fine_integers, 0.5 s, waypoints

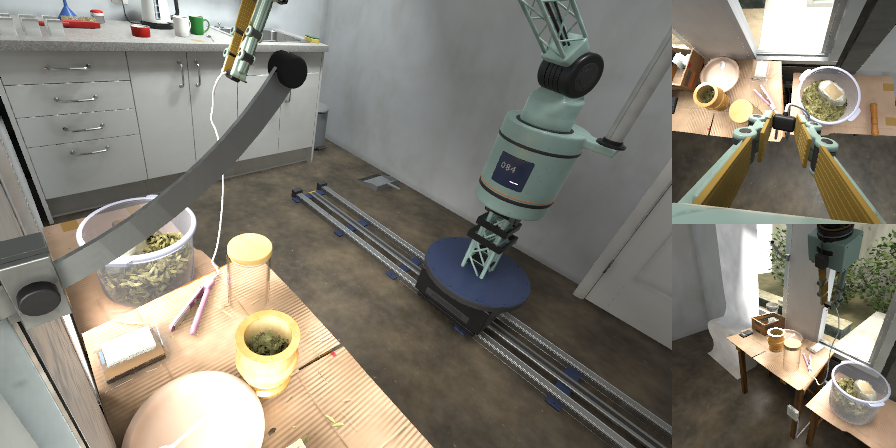R 1061 -348 508, 43 13 -89, -4 -99 -16, 35. Base. Camera 1472 426 698, -60 -57 -56, -75 65 14
106128,-34796,50763,-29197,1059,-6643,3541,0,0,0

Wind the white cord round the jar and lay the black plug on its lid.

106391,-34495,53963,-29132,1023,-6659,2622,0,73,1
